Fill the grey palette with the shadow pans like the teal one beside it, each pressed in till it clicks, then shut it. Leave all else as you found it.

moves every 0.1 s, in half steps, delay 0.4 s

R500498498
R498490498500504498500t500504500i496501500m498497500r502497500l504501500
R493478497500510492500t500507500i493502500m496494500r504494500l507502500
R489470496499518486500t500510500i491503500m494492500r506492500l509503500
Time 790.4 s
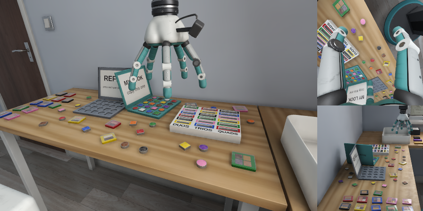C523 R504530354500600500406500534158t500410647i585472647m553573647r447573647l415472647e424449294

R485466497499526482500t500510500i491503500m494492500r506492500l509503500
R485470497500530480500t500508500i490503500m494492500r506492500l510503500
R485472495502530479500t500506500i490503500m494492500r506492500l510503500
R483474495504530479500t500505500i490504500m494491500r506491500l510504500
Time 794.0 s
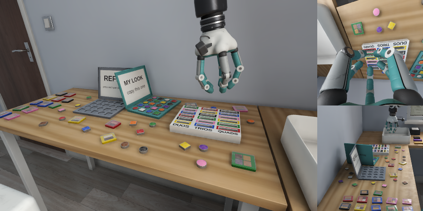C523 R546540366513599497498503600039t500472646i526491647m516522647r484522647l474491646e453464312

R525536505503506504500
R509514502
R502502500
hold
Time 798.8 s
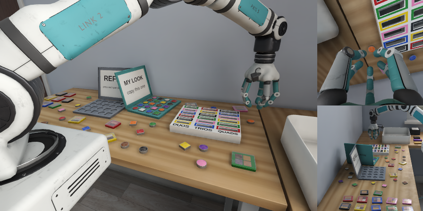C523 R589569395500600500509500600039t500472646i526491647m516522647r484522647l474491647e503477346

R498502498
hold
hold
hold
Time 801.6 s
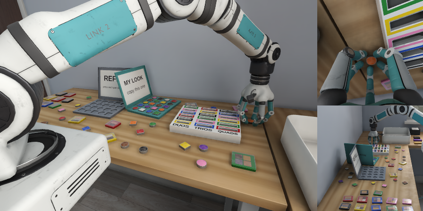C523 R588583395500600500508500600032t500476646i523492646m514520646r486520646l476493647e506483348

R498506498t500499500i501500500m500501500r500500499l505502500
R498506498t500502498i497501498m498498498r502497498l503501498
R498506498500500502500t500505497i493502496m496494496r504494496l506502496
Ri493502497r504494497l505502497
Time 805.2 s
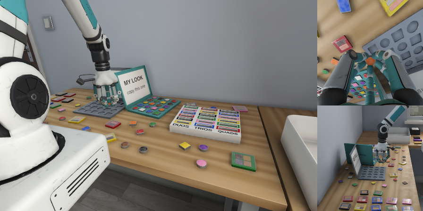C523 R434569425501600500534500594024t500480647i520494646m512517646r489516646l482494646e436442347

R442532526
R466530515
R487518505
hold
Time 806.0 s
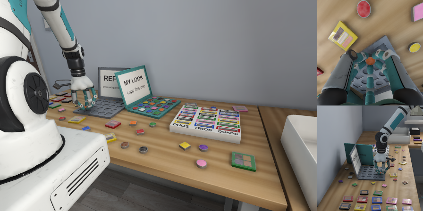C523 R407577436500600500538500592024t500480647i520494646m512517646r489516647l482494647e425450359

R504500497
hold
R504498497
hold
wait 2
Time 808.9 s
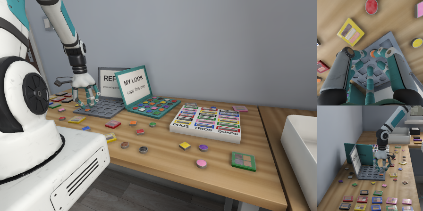C523 R415572432500600500540500591039t500473646i526491646m516522646r484522647l474492647e429445353

R616498457500512498500
R617498463500514498500
R619500473500514498500
R621498484500512498500
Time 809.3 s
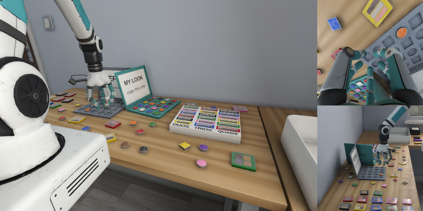C523 R438570421499600500548500588039t500473646i526491646m517523647r484523647l474491647e437440344

R623498494500512498500
R623498503500512500500
R622500511500512500500
R623498517500514498500
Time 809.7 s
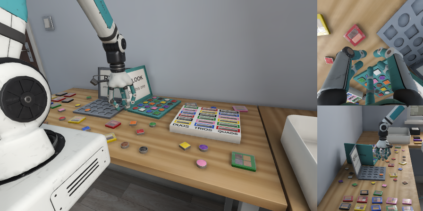C523 R464570416500600500557500582039t500473646i526491646m517523647r484523647l474491647e445440342

R622498517500514498500
R622498517500512498500
R622498517500512498500
R622498517502512498500
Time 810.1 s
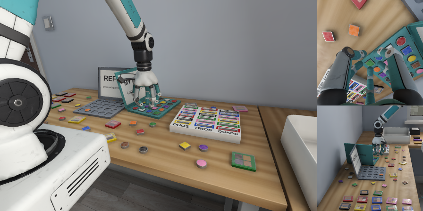C523 R490570418499600500564501577039t500473646i526491646m517523647r484523647l474491647e455444346

R620500517502512498500
R619500515500512498500
R619498515500512498500
R620498517502512500500
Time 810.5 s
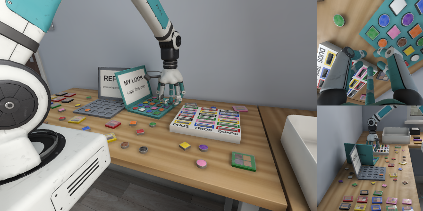C523 R516570422499600500571501570039t500473646i526491646m517523647r484523647l474491647e468451352

R616502518502512500500
R603518519500512498500
R585532520500510498500
R552540518
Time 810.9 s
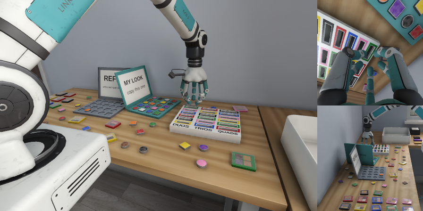C523 R542570426499600500577501564039t500473646i526491646m517523647r484523647l474491647e481463358

R523536514
R505518507
R500504502
hold
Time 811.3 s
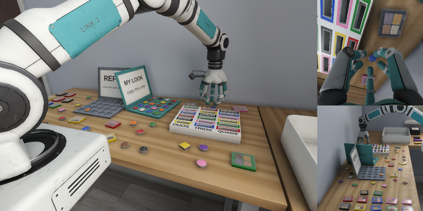C523 R561577430499600499581501558039t500473646i526491646m517523647r484523647l474492647e492479363

hold
hold
hold
R496496499
hold
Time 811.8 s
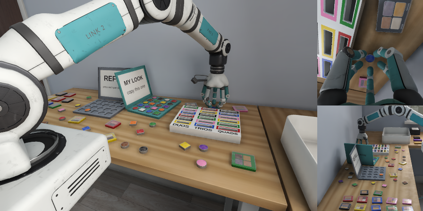C523 R561579431500600500581500558039t500473646i526491646m517523647r484523647l474492647e493482364

hold
R498498500
hold
R500500498t500502500i499501500m499499500r501498500l502501500
R500508498t500505500i496502500m497496500r503496500l505502500
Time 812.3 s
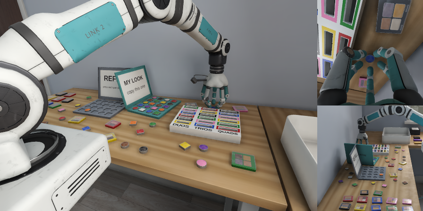C523 R561579431500600500581500558039t500473646i526491646m517523647r484523647l474492647e493481364

R502516500r503496500
R500518500t500505500i495501500m497496500r503495500l505501500
R500516498t500505500i495501500m497496500r503495500l505501500
R500510498t500505500i495501500m497496500r503495500l505501500
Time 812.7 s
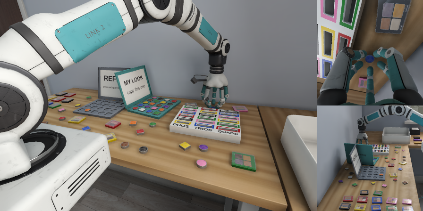C523 R561580431500600500581500558036t500475647i525492646m516521647r485521647l475492647e493482364

R498508498t500499500i495502500m497496500r500499500l505502500
Rt500502499i498501499m498498499r502497499l502501499
Rt500506497i494502496m496495496r504494496l507503496
hold
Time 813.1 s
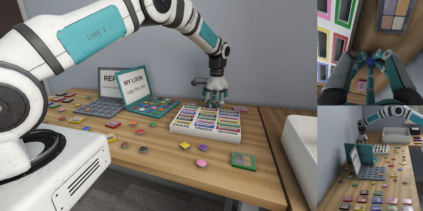C523 R562582431500600500581500558025t500480647i520493647m513517647r488517647l480493647e494483364

hold
R498502498l506502497
R496494499t500504498
R489472498l506501497
R476450494
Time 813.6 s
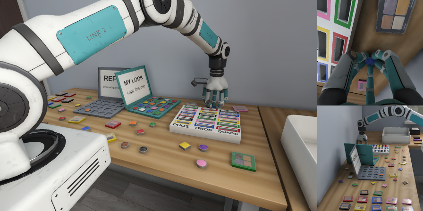C523 R562583431500600500581500558024t500480646i519494646m512516646r488516646l481494646e494484365

R443442491502496500500
R410452487500492500500
R389470485500490500500
R381488485500488500500
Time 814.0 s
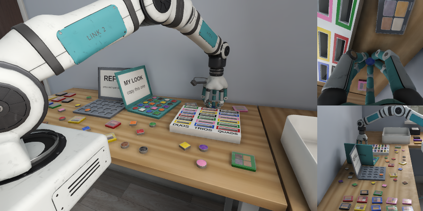C523 R560579431500600500581500558024t500480646i519494646m512516646r489516646l481494646e492479363

R377498485500488500500
R377498483500488500500
R378498483500488502500
R378498483498488502500
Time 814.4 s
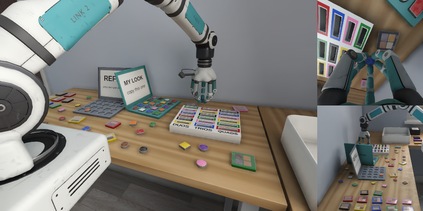C523 R541571429500600500578500563024t500480646i519494646m512516646r488516646l481494646e479462358

R378498483498488502500
R378498483500488502500
R378498483500488502500
R379498485500488500500
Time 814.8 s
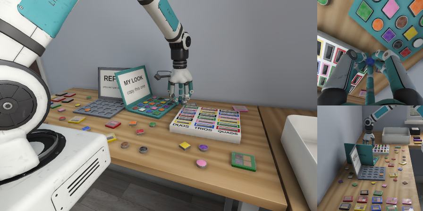C523 R514571425501600501572499570024t500480646i519494646m512516646r488516646l481494646e465451354

R381498485500488500500
R380500483500488502500
R380500483498488502500
R379498487498488502500
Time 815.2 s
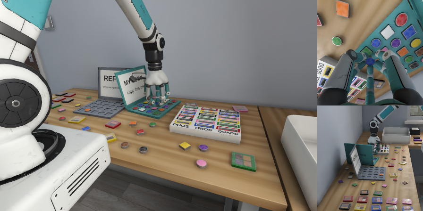C523 R488571422500600500565499576024t500480646i519494646m512516646r488516646l481494646e453444349

R379498495500488502500
R381498507500488502500
R385498525500488502500
R388498542500486502500
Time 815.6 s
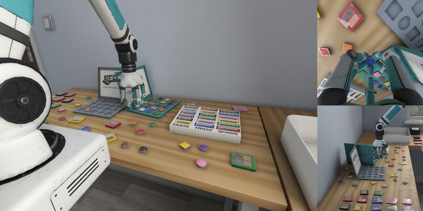C523 R462571419501600500558500582024t500480646i519494646m512516646r488516646l481494646e443441344

R395498559500486502500
R404498572500488502500
R411500578500488502500
R418502579500490502500
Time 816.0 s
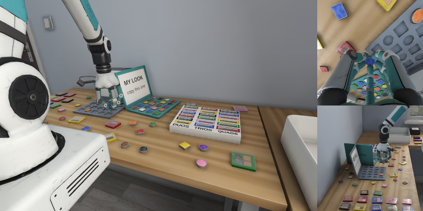C523 R436571422501600500550499586024t500480646i519494646m512516646r488516646l481494646e435442347

R424514572500492502500
R434526560502494502500
R451532540502496502500
R468526523t500505498i495501498m497496498l507502497
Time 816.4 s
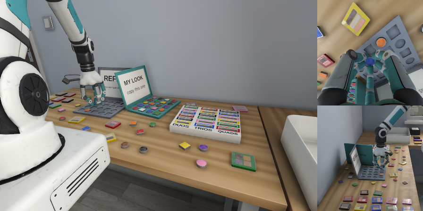C523 R416572438501600500542500591024t500480646i519494646m512516646r488516646l481494646e428449359

R485514507
hold
R502498498
hold
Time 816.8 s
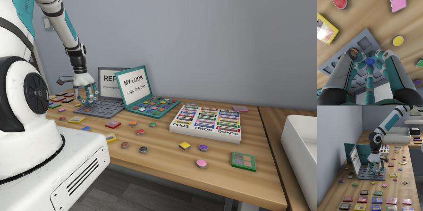C523 R403577450500600500538500592024t500480646i519494646m512516646r488516646l481494646e422458368

hold
hold
R504498497
R506498497
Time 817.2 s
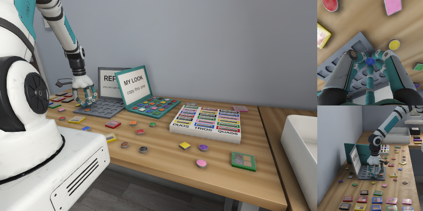C523 R401579450500600500538500592024t500480646i519493646m512516646r489516646l481494646e422458368

hold
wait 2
R501500496t500502499i497501499m499498499r502497499l503501499
R503504495t500501500i499500500m500499500r500499500l501500500
Rt500499500i501500500m500501500r500501500l499500500
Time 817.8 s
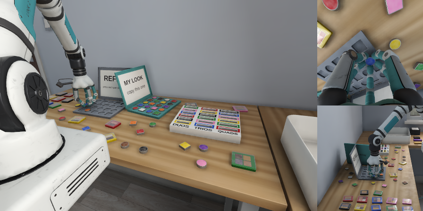C523 R402579450500600500538500592024t500480646i519493646m512516646r489516646l481494646e422458368

Rm500501500r500501500
R500496498t500499499i501500499m501501499r499501499l499500499
R500492498t500499500i501499500m501501500
R502488498t500495500i505498500m503504500r497504500l495498500
R499482494500498500500t500494500i506498500m503505500r496504500l494498500
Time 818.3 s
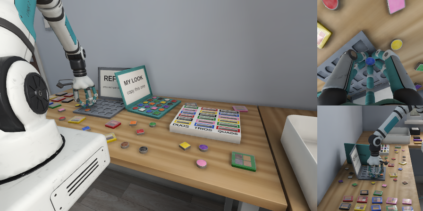C523 R402580450500600500538500592026t500479647i520493647m513517647r488518647l480493647e422458369

R488476482500492500500i504499500m502503500
R475474466500486500500m501502500
R456480441500478500500i501500500
R442490422500470500500
